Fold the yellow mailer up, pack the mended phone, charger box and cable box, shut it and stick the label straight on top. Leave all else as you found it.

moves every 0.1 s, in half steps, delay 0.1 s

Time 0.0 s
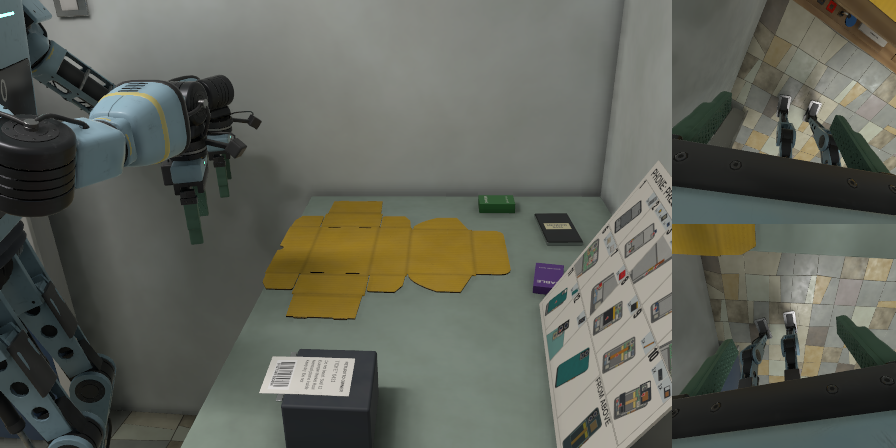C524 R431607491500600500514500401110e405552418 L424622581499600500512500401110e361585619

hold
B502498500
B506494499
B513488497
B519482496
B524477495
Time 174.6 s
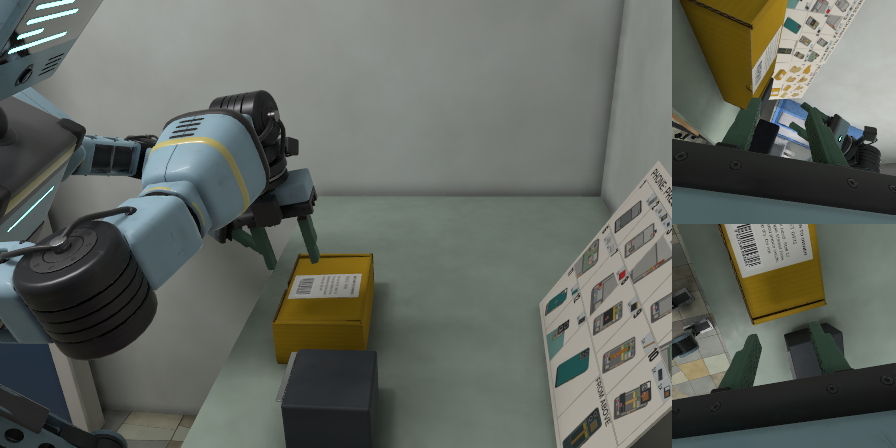C524 R476600440519598509598482488054e438566366 L459610490570516431521402498050e377604592

R500502500
hold
R500500500
hold
hold
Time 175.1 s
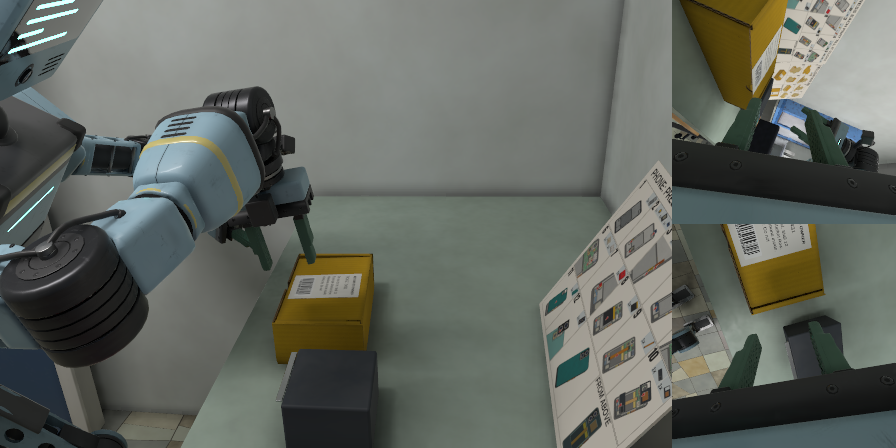C524 R475600438518598509598483488054e438565364 L459610490570516431521402498050e377604592

hold
hold
hold
hold
hold
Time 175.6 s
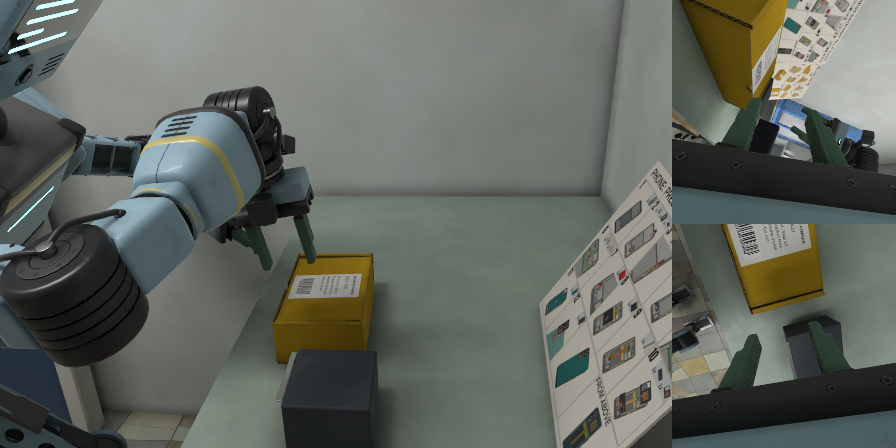C524 R475600438518598509598483488054e438565364 L459611490570516431521402498050e377604592

hold
hold
hold
hold
hold
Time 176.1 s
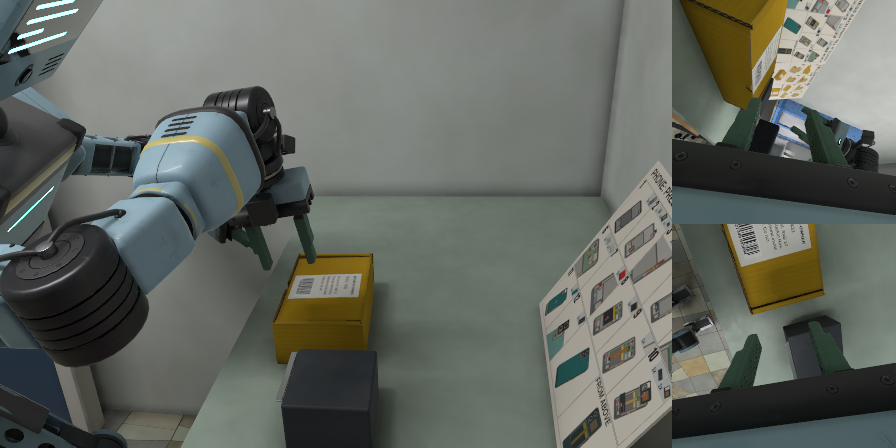C524 R475600438518598509598483488054e438565364 L459611490570516431521402498050e377604592

done
